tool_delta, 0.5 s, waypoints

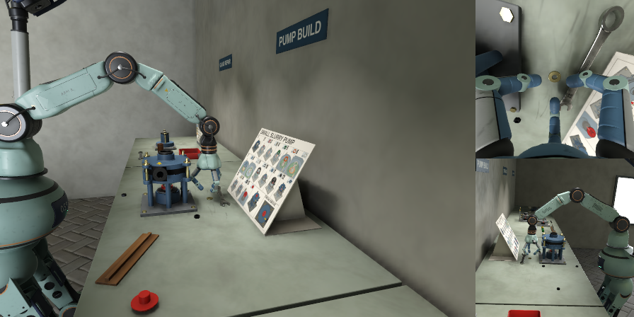R -107 372 1105, 0 100 1, 100 0 -2, 42, tips 0 -31 134, 24 14 133, -24 14 133. Base. Camera 1258, 0 22 98, 100 -1 0

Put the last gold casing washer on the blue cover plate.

R499500506500500499490t500503499i495497498m505497498 B500500500
